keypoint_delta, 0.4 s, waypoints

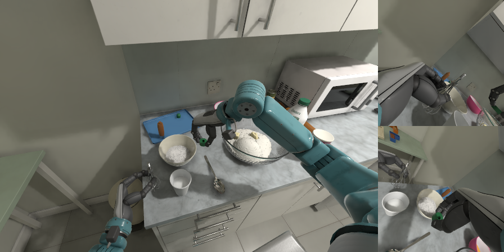R 47 375 355, 0 100 0, -79 0 62, 19, tips 15 29 125, 21 62 125, 4 63 126. L -130 447 261, 71 2 71, 71 -2 -71, 17, tips 15 -29 124, 21 -59 125, 4 -63 125. Base. Head -22 41. Camera 558, 0 65 76, 100 0 0

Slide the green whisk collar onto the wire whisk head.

R499500501489501510513501491t500508498i500496499m500495498 L500500501488501511510501489t501476492i499515494m500512494 B513499501 E501500
